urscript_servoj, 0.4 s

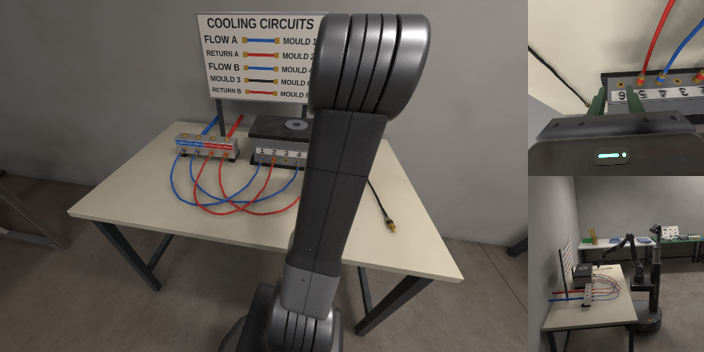R joints -3 22 92 7 36 -11, 591 -19 122, 49 10 -87, -18 98 1, 36. Torso joints 320. Base. Camera -88 27 571, 73 24 -64, 32 -95 0
servoj([-0.0575, 0.3852, 1.6135, 0.1154, 0.6294, -0.1992])
rq_move(172)
set_torso([0.320])
set_base([0.000, 0.000, 0.0000])

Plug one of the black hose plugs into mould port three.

servoj([0.1731, 0.4687, 1.4660, 0.2720, 0.7326, -0.5292])
set_base([0.000, 0.000, 0.0001])
